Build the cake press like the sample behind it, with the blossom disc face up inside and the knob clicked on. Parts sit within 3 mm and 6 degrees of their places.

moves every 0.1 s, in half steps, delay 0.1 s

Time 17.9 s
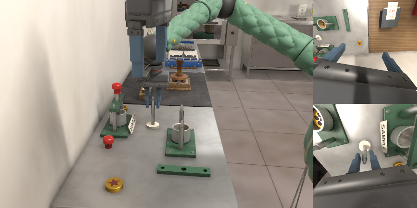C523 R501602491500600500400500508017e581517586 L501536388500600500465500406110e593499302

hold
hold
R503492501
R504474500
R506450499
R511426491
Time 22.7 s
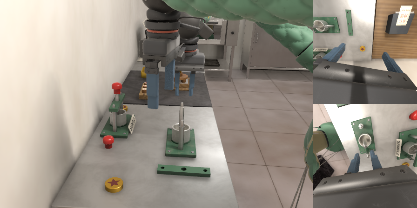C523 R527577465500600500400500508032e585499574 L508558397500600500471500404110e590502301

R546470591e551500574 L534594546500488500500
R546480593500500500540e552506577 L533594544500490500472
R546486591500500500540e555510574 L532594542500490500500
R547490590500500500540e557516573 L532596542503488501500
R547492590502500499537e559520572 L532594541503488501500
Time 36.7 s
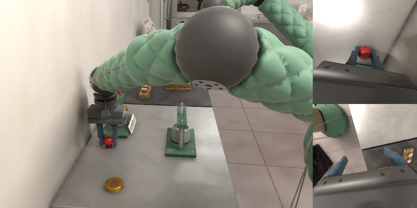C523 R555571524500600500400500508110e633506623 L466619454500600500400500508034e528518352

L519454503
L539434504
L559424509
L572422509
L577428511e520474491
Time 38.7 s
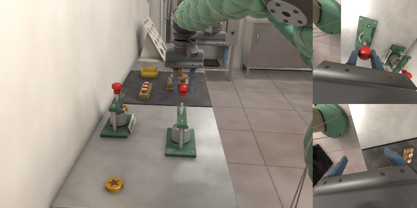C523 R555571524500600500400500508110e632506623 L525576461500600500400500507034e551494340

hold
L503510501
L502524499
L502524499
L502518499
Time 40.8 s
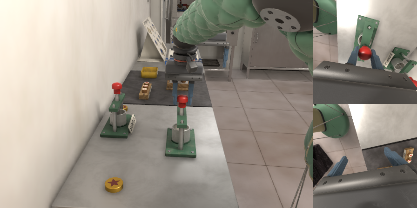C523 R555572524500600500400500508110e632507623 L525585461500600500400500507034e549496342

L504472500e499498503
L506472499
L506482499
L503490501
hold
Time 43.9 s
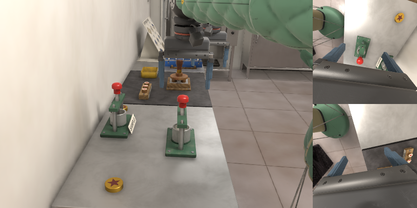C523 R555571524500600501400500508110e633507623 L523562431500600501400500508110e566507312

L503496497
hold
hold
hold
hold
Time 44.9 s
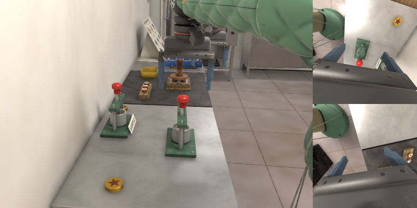C523 R555571524500600500400500508110e632507623 L523561429500600500400500508110e567509310

hold
hold
hold
hold
hold
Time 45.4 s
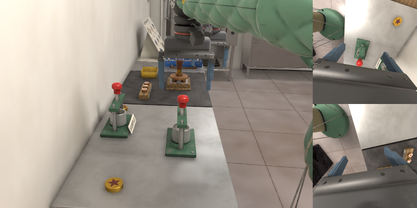C523 R555571524500600500400500508110e632507623 L523561429500600500400500508110e567509310

done
